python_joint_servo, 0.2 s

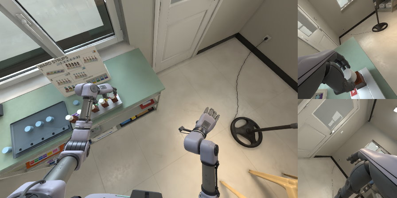R joints -26 7 135 139 58 -140, 390 -304 244, 37 -38 -85, 75 -42 51, 96, tips 15 -12 123, 26 105 124, 5 106 125, -16 106 122, -40 102 103. L joints 14 18 85 46 -76 -51, 516 319 135, -1 1 -100, -67 74 1, 39, tips 15 -20 124, 23 -74 125, 5 -74 125, -11 -41 63, -27 -38 57. Torso joints 609. Base. Camera 215 6 916, 36 4 -93, 10 -99 0
right.servo_j([-0.447, 0.128, 2.353, 2.433, 1.008, -2.436])
right.gripper.move(0.096)
right.move_thumb(0.015, -0.012, 0.123)
right.move_index(0.026, 0.105, 0.124)
right.move_middle(0.005, 0.106, 0.125)
right.move_ring(-0.016, 0.106, 0.122)
right.move_little(-0.040, 0.102, 0.103)
left.servo_j([0.243, 0.320, 1.477, 0.803, -1.318, -0.894])
left.gripper.move(0.039)
left.move_thumb(0.015, -0.020, 0.124)
left.move_index(0.023, -0.074, 0.125)
left.move_middle(0.005, -0.074, 0.125)
left.move_ring(-0.011, -0.041, 0.063)
left.move_little(-0.027, -0.038, 0.057)
torso.move(0.609)
base.move(0.000, 0.000, 0.000)

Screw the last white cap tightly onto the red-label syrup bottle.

right.servo_j([-0.448, 0.129, 2.353, 2.431, 1.007, -2.435])
left.servo_j([0.129, 0.232, 1.606, 0.460, -1.132, -0.376])
left.move_index(0.023, -0.073, 0.125)
left.move_ring(-0.011, -0.040, 0.066)
left.move_little(-0.027, -0.038, 0.059)
